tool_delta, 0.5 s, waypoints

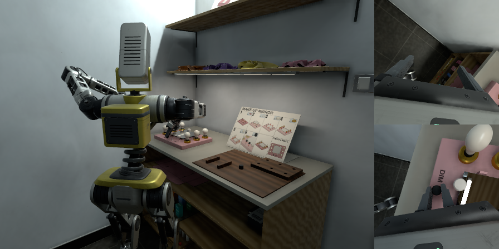R -149 435 1553, -47 85 22, 43 0 90, 22. L -467 325 1377, -30 94 16, 48 0 88, 110. Base. Camera 493, 0 22 97, 100 1 0

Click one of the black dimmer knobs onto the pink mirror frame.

R490500515500500500478 B500500500
